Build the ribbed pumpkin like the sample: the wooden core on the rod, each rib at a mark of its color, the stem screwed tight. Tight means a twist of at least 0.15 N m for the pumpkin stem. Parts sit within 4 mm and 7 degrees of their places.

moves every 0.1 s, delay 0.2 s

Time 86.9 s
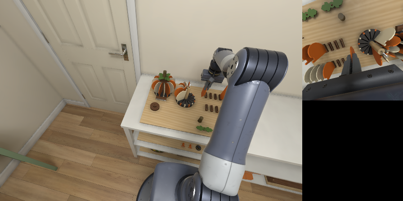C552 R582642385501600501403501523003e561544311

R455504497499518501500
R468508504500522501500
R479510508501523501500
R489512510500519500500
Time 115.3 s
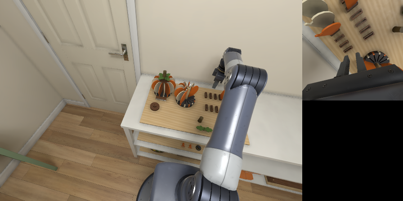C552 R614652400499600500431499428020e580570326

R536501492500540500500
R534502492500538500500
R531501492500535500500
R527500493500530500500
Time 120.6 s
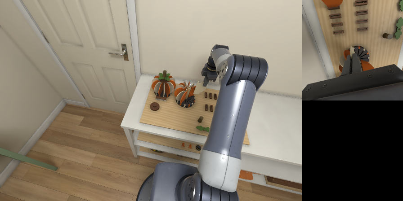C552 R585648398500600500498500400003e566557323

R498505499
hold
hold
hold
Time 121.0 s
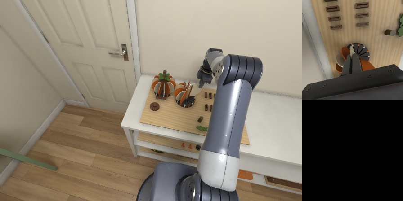C552 R583651398500600500497500400003e565558323

hold
hold
R501499499
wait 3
R500500499
R501502499500499500500
R501504499
R500505499500500501500
R500505499
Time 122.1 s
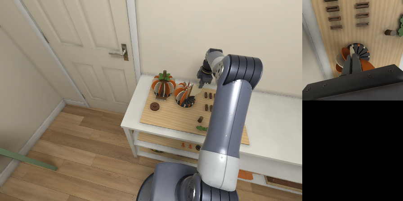C552 R584651398500600500498500400003e565558324

R500504499
R500504499
R500504498
R500504499
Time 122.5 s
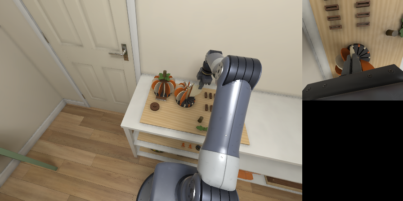C552 R584654398499600500498500400003e566560324

R500504499
R500504499
R500504499
R501504499
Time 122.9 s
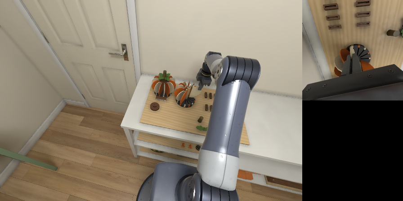C552 R584656398499600500498500400003e566560325

R501505499
R500505499
R500504499
R500504499
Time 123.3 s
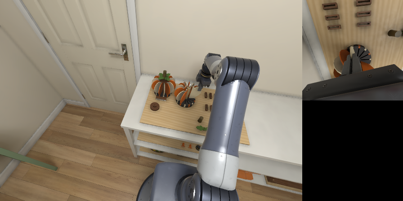C552 R584658398499600500498500400003e566561326

R500505499
R500504499
R500503499
R500502498
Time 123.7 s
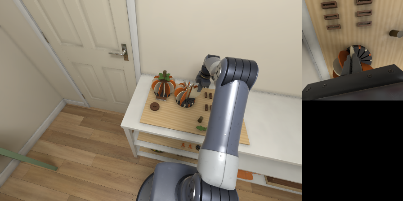C552 R584661398499600500498500400003e566562326

R500502498
hold
hold
R500500499500500500512
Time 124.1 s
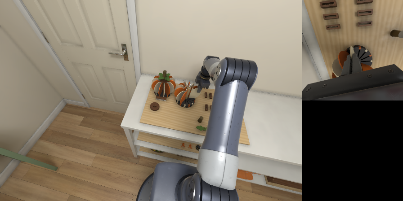C552 R584661398499600500498500400003e566562326

hold
hold
R501497499
R501491499
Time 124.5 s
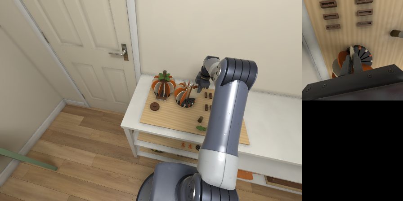C552 R584662398499600500498500400015e566563326

R502485499500500500505
R503477499500501500500
R506474499500503500500
R512481498500510500500
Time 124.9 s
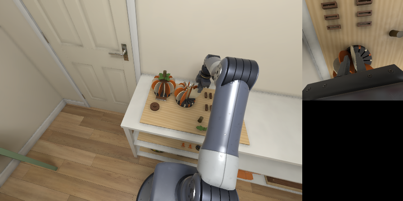C552 R584656398499600500497500400020e566560325

R519492498500519500500
R528498498500528500500
R534501497500535500500
R539502497500540500500
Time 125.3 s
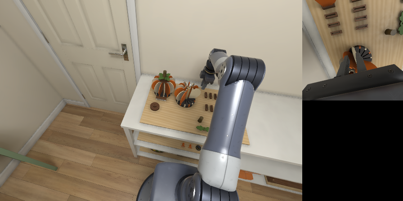C552 R590651398499600500477500403020e570560324

R540502497500542500500
R541502497500543500500
R540502497500542500500
R539502497500542500500
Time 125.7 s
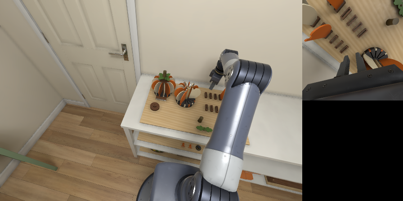C552 R607652397500600500426500432020e578565324

R536502498500539500500
R531501498500533500500
R528501498500529500500
R522500498500524500500
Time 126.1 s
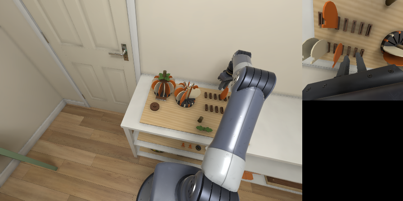C552 R625653397500600500400500491020e586573325

R516500498500518500500
R511500498501512500500
R507500499501507500500
R503499499500503500500
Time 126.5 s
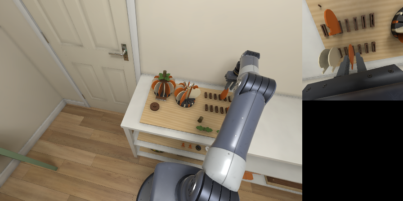C552 R632653396500600500402500518020e590578325

hold
hold
hold
R499499500
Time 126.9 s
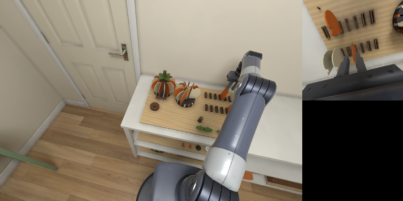C552 R633653396500600500402500522020e591579325

R499500500
R499506500
R499512500
R497519500500500499500
R496521501
R496517501
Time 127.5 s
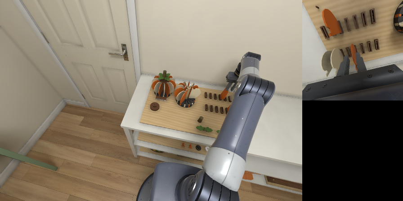C552 R633657397500600500402500522020e591581326

R498510500501500500480
R499504499
R499501499
hold
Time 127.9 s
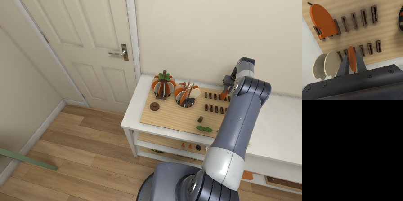C552 R632664397500600500402500522012e590582327

hold
R500500499
hold
hold
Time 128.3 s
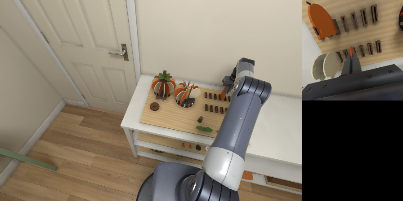C552 R631664397501600501402500522003e590582327

R500499499
R500494499
R500487499
R499475499
